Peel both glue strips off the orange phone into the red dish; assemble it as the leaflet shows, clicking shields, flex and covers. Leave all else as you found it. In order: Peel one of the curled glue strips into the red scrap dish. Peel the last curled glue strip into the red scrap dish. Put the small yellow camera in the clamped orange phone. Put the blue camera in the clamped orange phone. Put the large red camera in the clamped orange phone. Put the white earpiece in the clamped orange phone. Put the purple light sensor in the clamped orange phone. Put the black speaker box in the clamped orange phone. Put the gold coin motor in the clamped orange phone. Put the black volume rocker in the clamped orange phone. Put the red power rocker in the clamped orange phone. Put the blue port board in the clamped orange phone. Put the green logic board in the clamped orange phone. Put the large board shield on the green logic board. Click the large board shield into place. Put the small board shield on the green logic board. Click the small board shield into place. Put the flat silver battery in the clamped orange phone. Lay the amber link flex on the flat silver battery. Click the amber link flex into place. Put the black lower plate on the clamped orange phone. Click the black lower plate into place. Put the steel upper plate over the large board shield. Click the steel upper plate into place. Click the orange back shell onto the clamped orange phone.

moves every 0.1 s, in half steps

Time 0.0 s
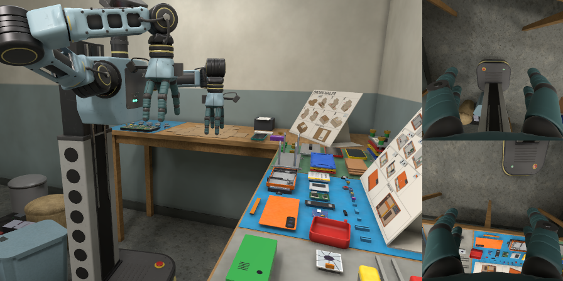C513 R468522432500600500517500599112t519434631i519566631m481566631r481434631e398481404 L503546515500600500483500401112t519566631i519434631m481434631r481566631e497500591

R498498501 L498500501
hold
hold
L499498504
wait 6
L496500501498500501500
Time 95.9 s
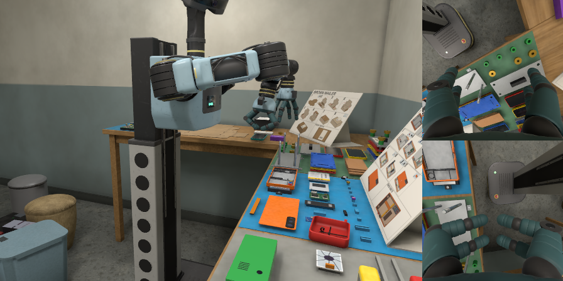C513 R545550516483598489408488539011t519486608i519513608m481513608r481487608e537489446 L582542568500600500576500565112t519566631i519434631m481434631r481566631e527485621

R565496377504562493500t500502499i500497499m500497499r500503499e483488381
R570506364503570490500i500497499r500503499
R574516358501572490500t500500501i500500501m500500501r500500501
R572530358501572490500i500501502m500501502r500498502
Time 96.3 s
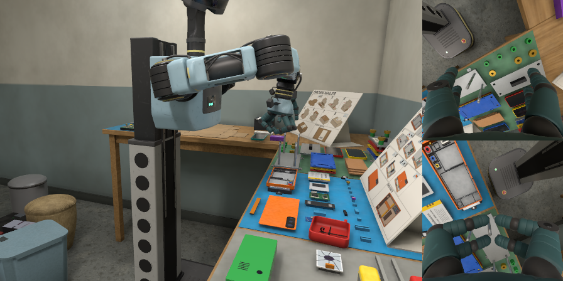C513 R556550497484599497426490566007t519488607i519511607m481511607r481490607e534488426 L582542568500600500576500565112t519566631i519434631m481434631r481566631e527485621

R571540360498572491500r500498502
R571548362498572491500i500501501m500501501
R570554364496574491500e463516430
R570556364496574491500
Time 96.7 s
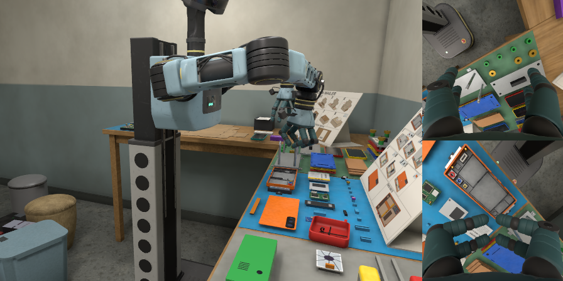C513 R569557473489599503462493592009t519487609i519512609m481512609r481488609e528492411 L582542568500600500576500565112t519566631i519434631m481434631r481566631e527485621

R570558364495574488500
R567556367494572490500
R566554373492568490500
R559550383494562492500
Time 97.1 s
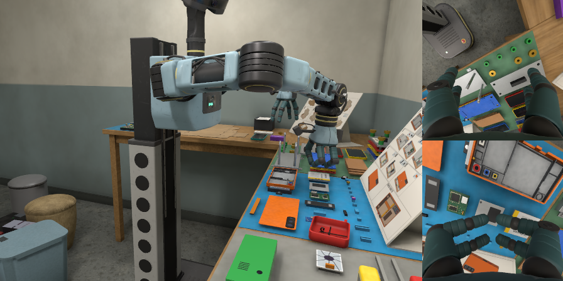C513 R581566452495600504501497600009t519487609i519512609m481512609r481488609e524495404 L582542568500600500576500565112t519566631i519434631m481434631r481566631e527485621

R553544396494556492500
R544538415493546494500e499516498
R535532431495538495500e505512504
R526528451497524497500
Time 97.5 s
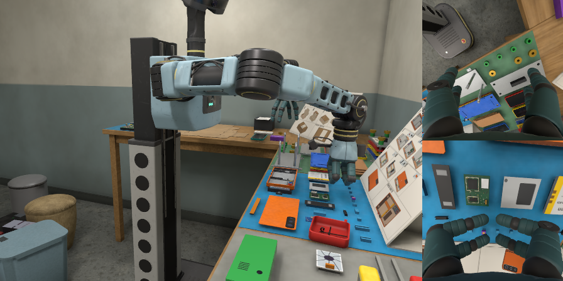C513 R588572438499600502526499596009t519487609i519512609m481512609r481488609e523499403 L582542568500600500576500565112t519566631i519434631m481434631r481566631e527485621

R517524467
hold
R502508492
R499502498
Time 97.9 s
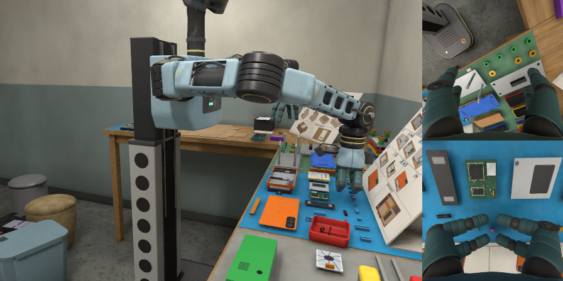C513 R591576433500600501534499594009t519487609i519512609m481512609r481488609e524500403 L582542568500600500576500565112t519566631i519434631m481434631r481566631e527484621

hold
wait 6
R499506498498502499500
R499514498
R499520498
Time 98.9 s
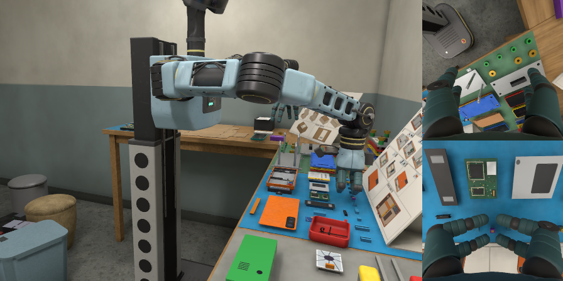C513 R592577432500600500534500594009t519487609i519512609m481512609r481488609e524501403 L582542568500600500576500565112t519566631i519434631m481434631r481566631e527484621

R499520498
R499514498
hold
hold
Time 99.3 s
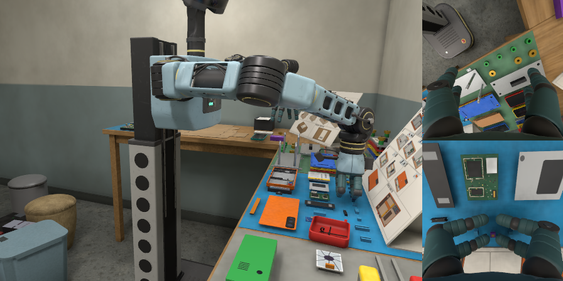C513 R592580432500600500535500594009t519487609i519512609m481512609r481488609e524502404 L582542568500600500576500565112t519566631i519434631m481434631r481566631e527484621

hold
Rt500505500i500495500m500495500r500505500
hold
R498500499t500505500i500495500m500495500r500505500
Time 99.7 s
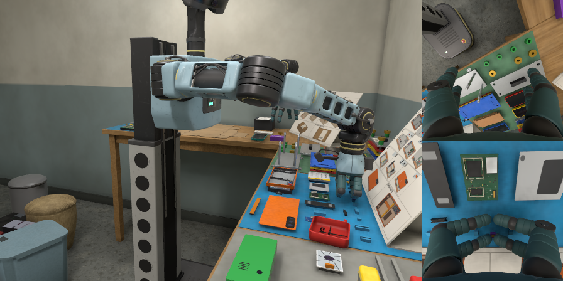C513 R592580432500600500535500594002t519491609i519509609m481509609r481491609e524502404 L582542568500600500576500565112t519566631i519434631m481434631r481566631e527484621

Rt500505500i500495500m500495500r500505500
Rt500501499i500498498m500498498r500502498
Rt500501498i500497497m500496496r500504496
Rt500500498i500499498m500498497r500502497
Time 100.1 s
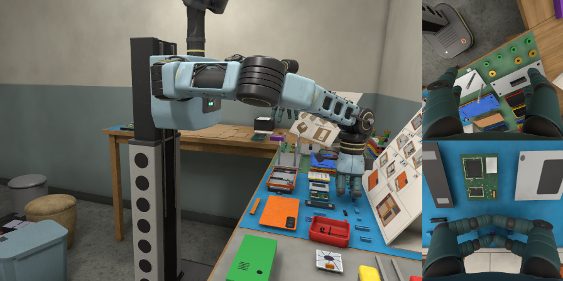C513 R592580432500600500535500594000t519493608i519506608m481508609r481492609e524502404 L582542568500600500576500565112t519566631i519434631m481434631r481566631e527484621

Rt500500499
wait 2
R491488504501502498500t500501500
R481478507501506498500
R469474514502522499500
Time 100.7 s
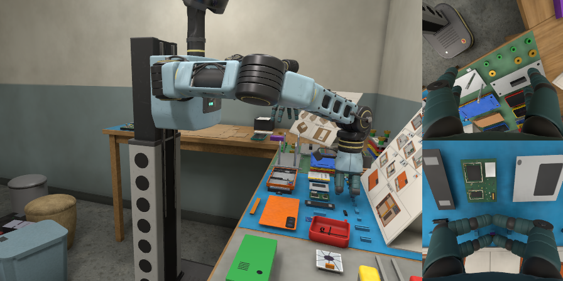C513 R590578433501600500536500593000t519493608i519507608m481508609r481492609e523501403 L582542568500600500576500565112t519566631i519434631m481434631r481566631e527484621

R457474519505542497500
R445478527507564496500e466476466
R435478532510580494500e461474462
R428478536510590492500
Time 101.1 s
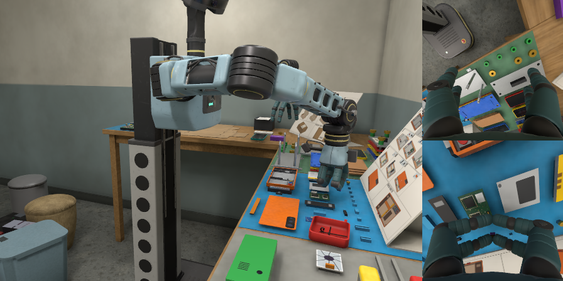C513 R582575437504600503565495576000t519493608i519507608m481508609r481492609e519498398 L582542568500600500576500565112t519566631i519434631m481434631r481566631e527485621

R423480539511594491500
R421482541509596490500
R421484541507596489500
R422486541505594489500e475480485
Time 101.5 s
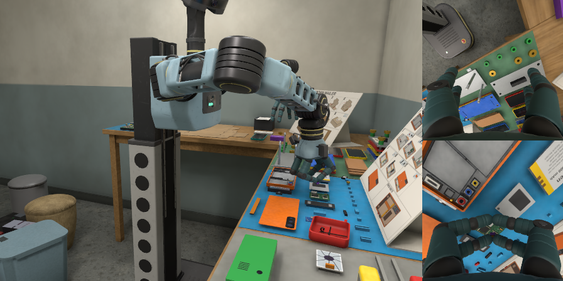C513 R570572444512599503594488533000t519493608i519507608m481508609r481492609e512495392 L582542568500600500576500565112t519566631i519434631m481434631r481566631e527485621

R424490542503592488500e482480489
R430496537503584488500e492486498
R437502535503576490500e501492502
R447504527500564492500
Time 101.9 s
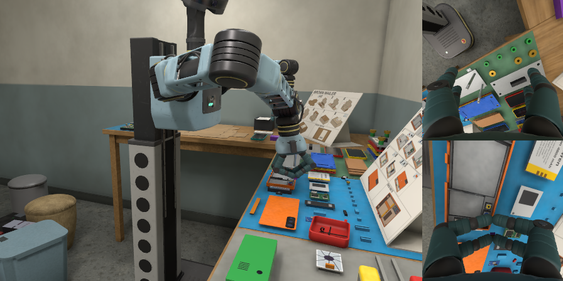C513 R560571450518598497597481488000t519493608i519507608m481508609r481492609e509492391 L582542568500600500576500565112t519566631i519434631m481434631r481566631e527485621

R456508523500552494500
R466512518499536496500
R474514514501522496500
R483510508
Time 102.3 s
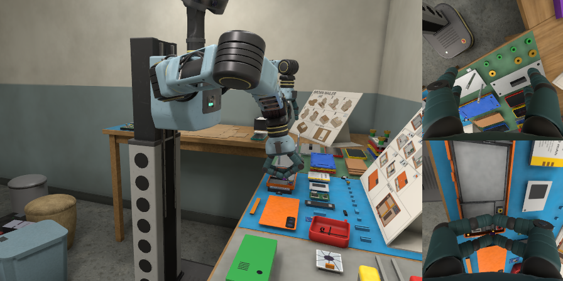C513 R555573452520598493593479469000t519493608i519507608m481508609r481492609e511492392 L582542568500600500576500565112t519566631i519434631m481434631r481566631e527485621

R491506504
hold
hold
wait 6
R497506497
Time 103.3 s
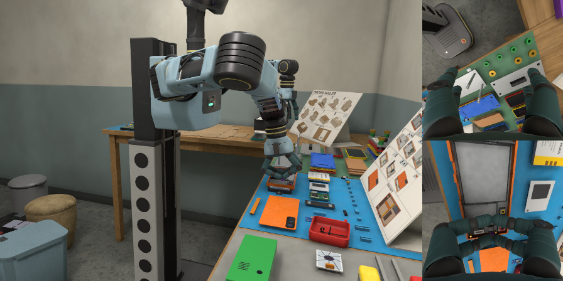C513 R554574453520598493592479468000t519493608i519507608m481508609r481492609e512493392 L582542568500600500576500565112t519566631i519434631m481434631r481566631e527485621

R497514497499502502500
R497520497
R499520498
R499514498500500500500
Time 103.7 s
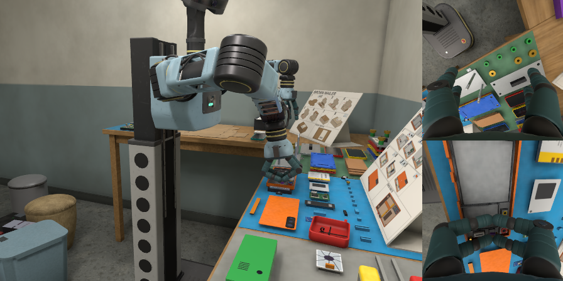C513 R554576452519598493592479467000t519493608i519507608m481508609r481492609e512494393 L582542568500600500576500565112t519566631i519434631m481434631r481566631e527485621

R498508499m500498499
Rt500499500i500501500m500499499r500501499
Rt500497501i500503501m500502500r500499500
Rt500496501i500504501m500503500r500497500
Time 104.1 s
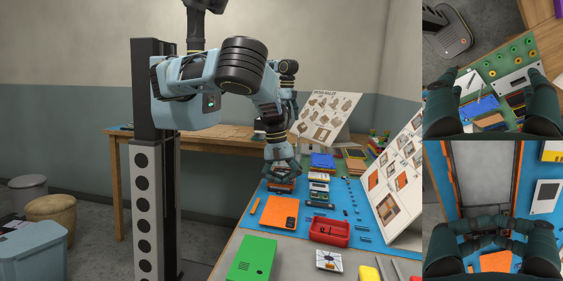C513 R554578452519598493592479467000t519492609i519508608m481508609r481492609e512495393 L582542568500600500576500565112t519566631i519434631m481434631r481566631e527485621

hold
Rm500502500
R498498499
R498494499i500501500
R496490499
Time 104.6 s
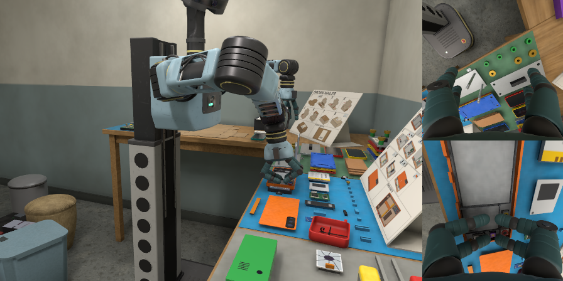C513 R554577452519598493592479467006t519489609i519511609m481511609r481489609e512495393 L582542568500600500576500565112t519566631i519434631m481434631r481566631e527485621

R494486500
R494482500
R494482500
R496482501
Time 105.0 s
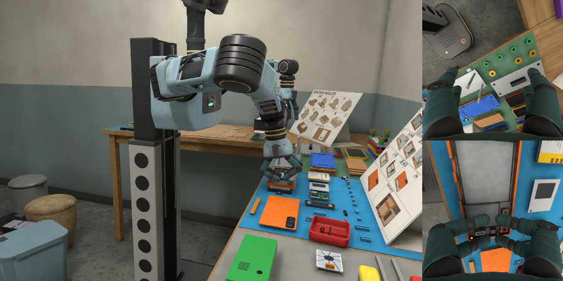C513 R553575453519598493592479467007t519489609i519511609m481511609r481489609e512494392 L582542568500600500576500565112t519566631i519434631m481434631r481566631e527485621

hold
hold
hold
hold
R496490499
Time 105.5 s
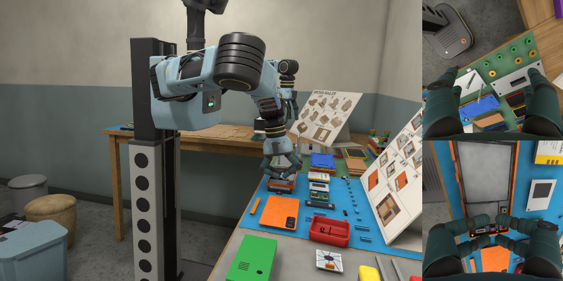C513 R553574453519598493592479467007t519489609i519511609m481511609r481489609e511493392 L582542568500600500576500565112t519566631i519434631m481434631r481566631e527485621

R496480499
R496472499
R498470499
hold
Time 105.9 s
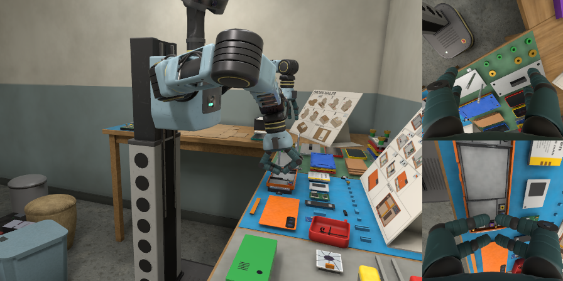C513 R553570453519598493592479467007t519489609i519511609m481511609r481489609e510492392 L582542568500600500576500565112t519566631i519434631m481434631r481566631e527485621

R500486500
hold
hold
hold
B500501500
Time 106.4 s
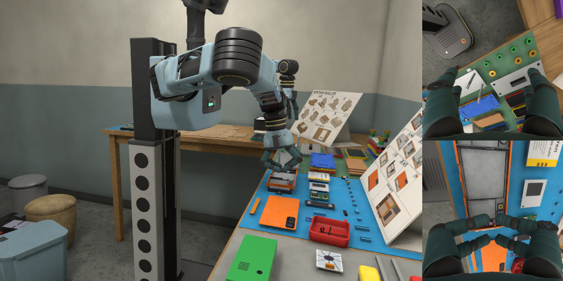C513 R553569453519598493592479467007t519489609i519511609m481511609r481489609e510491392 L582542568500600500576500565112t519566631i519434631m481434631r481566631e527485621

B499509500
B497523500
B496537499
R499498510 B495543499
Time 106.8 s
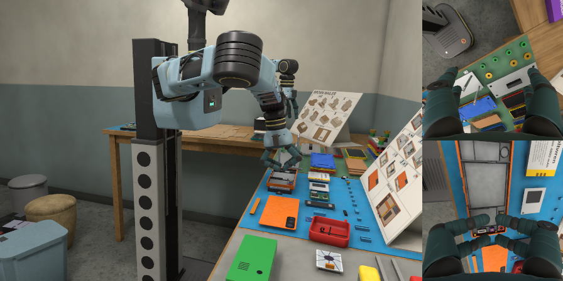C513 R555569459519598493592479467007t519489609i519511609m481511609r481489609e512491399 L583542574500600501576500565112t519566631i519434631m481434631r481566631e529485629

B495539500
B497526500
hold
hold
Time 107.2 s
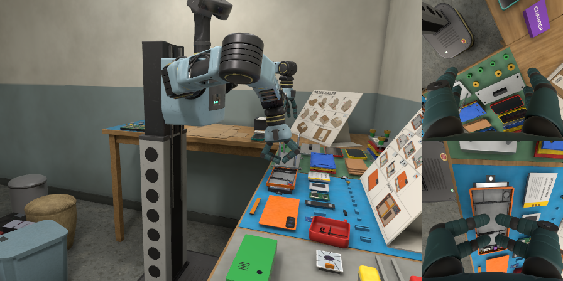C513 R558568473519598492592479467007t519489609i519511609m481511609r481489609e514491410 L586543588500600499576501565112t519566631i519434631m481434631r481566631e532485641

hold
hold
hold
hold
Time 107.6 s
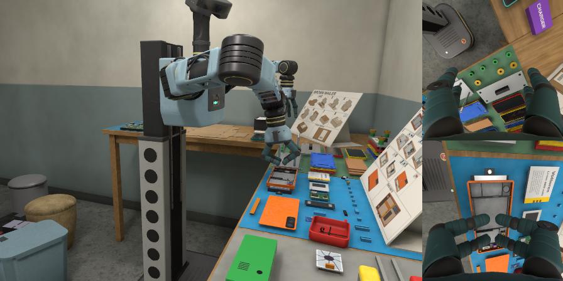C513 R557569471519598493592479467007t519489609i519511609m481511609r481489609e514491410 L586542585500600500576500565112t519566631i519434631m481434631r481566631e532485640

hold
hold
R509496498t500497500i500503500m500504500r500496500
R524492502501502502500t500495500i500504500m500505500r500495500
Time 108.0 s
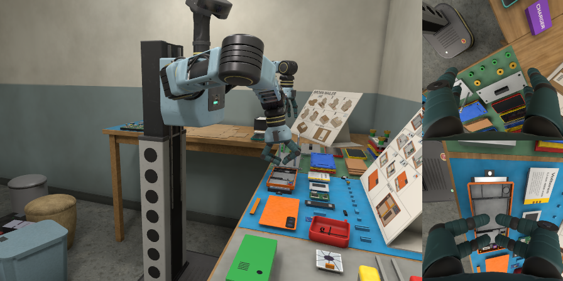C513 R557569471519598493592479467007t519489609i519512609m481511609r481489609e514491410 L586542586500600500576500565112t519566631i519434631m481434631r481566631e532485640

R553496504503508505500i500504500
R579502505504514509500
R611512503505520512500
R633518505507522512500
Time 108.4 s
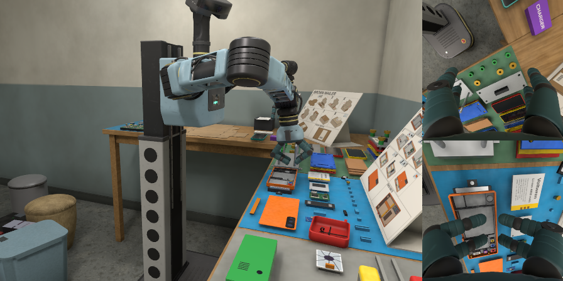C513 R568569472514599493591484461016t519484609i519516609m481516609r481484609e520492415 L586542586500600500576500565112t519566631i519434631m481434631r481566631e532485640

R643520506509524513500e575530576
R643522506511526513500
R633520505509524511500
R619518503508522508500
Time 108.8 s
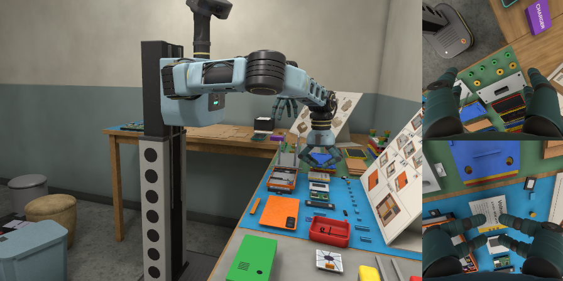C513 R591572473504600497586494448016t519484609i519516609m481516609r481484609e532498427 L586542586500600500576500565112t519566631i519434631m481434631r481566631e532485640

R601516503507518506500
R581516501507514506500
R558516501
R537516502
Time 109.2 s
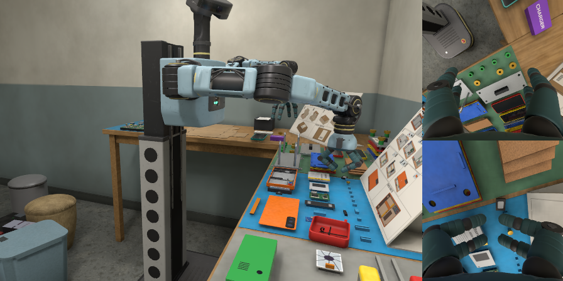C513 R606575474499600500581501441016t519484609i519516609m481516609r481484609e538504441 L586542586500600500576500565112t519566631i519434631m481434631r481566631e532485640

R519512499
hold
hold
hold
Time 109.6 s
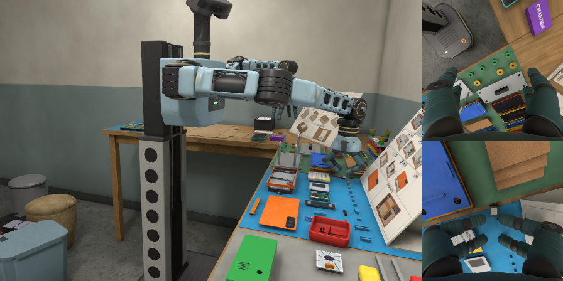C513 R608577474500600500581500441016t519484609i519516609m481516609r481484609e539506444 L586542586500600500576500565112t519566631i519434631m481434631r481566631e532485640

R498498499
R498498499
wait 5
R499510498500502500500
R499520496
R500528494
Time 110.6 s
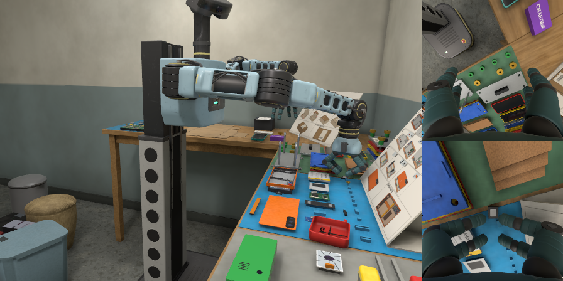C513 R609579474500600500580500440016t519484609i519516609m481516609r481484609e540507444 L586542586500600500576500565112t519566631i519434631m481434631r481566631e532485640

R499526496
R499518498
R498510499
hold
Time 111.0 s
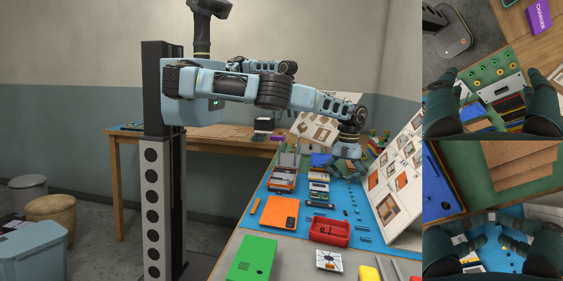C513 R609582473500600500580500440016t519484609i519516609m481516609r481484609e540509445 L586542586500600500576500565112t519566631i519434631m481434631r481566631e532485640

hold
hold
Rt500505500i500495500m500495500r500505500
hold
Rt500505500i500495500m500495500r500505500
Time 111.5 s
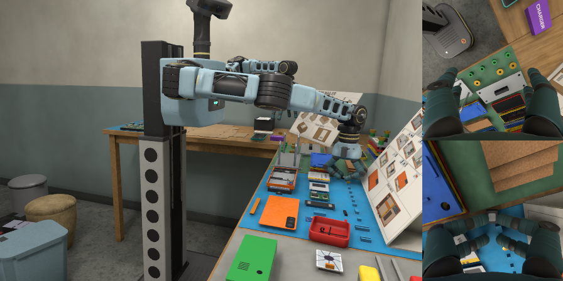C513 R609582474500600500580500440008t519488609i519512609m481512609r481488609e540509445 L586542586500600500576500565112t519566631i519434631m481434631r481566631e532485640

Rt500505500i500495500m500495500r500505500
Rt500502500i500499500m500495500r500505500
Rt500500499m500495500r500505500
Rt500502498m500497500r500503500
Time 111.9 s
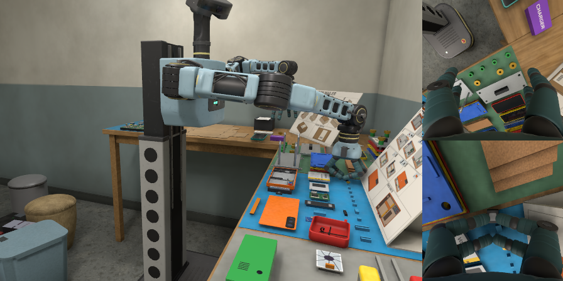C513 R609582474500600500580500440007t519489610i519512610m481507609r481493609e540509445 L586542586500600500576500565112t519566631i519434631m481434631r481566631e532485640

Rt500504497i500496497m500499498r500501498
Ri500494496m500498497r500502497
hold
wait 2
R496486499
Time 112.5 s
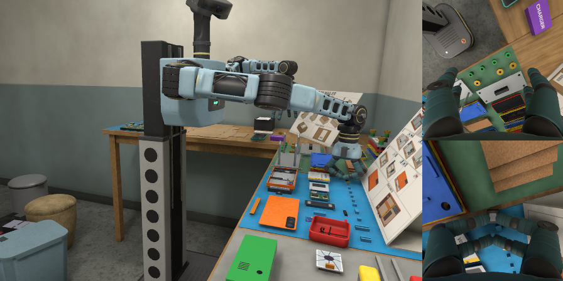C513 R609582474500600500580500440007t519489610i519512610m481506608r481494608e540509445 L586542586500600500576500565112t519566631i519434631m481434631r481566631e532485640

R494470498
R480450497501496502500e490464475
R458440493503492505500
R421448487506486508500
